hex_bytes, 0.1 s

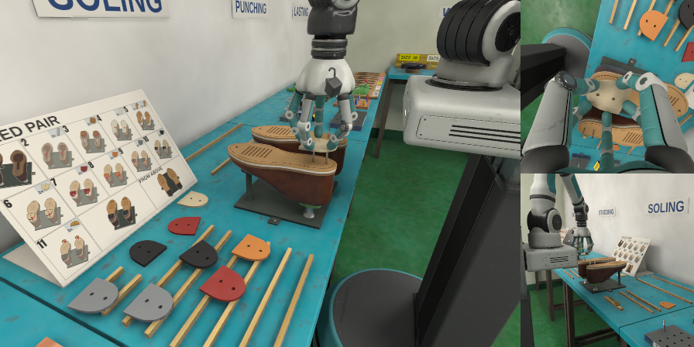R 117 205 526, 0 100 0, -51 0 86, 52, tips 0 -33 145, 33 -12 146, 20 28 146, -21 27 146, -33 -11 146. Base. Camera 1209, 0 48 88, 100 1 0

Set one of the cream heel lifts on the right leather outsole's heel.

7EC809809800800800C3D800800800800800800800800800800800800800800800800800800
